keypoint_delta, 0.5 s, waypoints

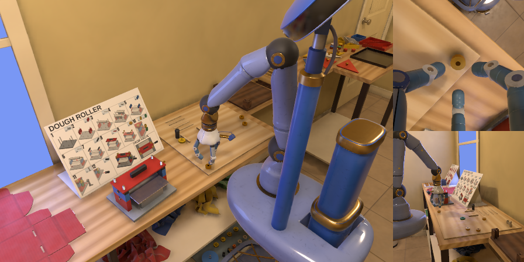R 42 841 997, -1 100 0, -66 0 -75, 40, tips 0 -28 147, 24 14 147, -25 14 146. Base. Camera 909, 0 58 82, 100 1 0

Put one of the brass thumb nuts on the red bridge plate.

R500544501503500503497500496t500500500i500500500m500500500 B500500500
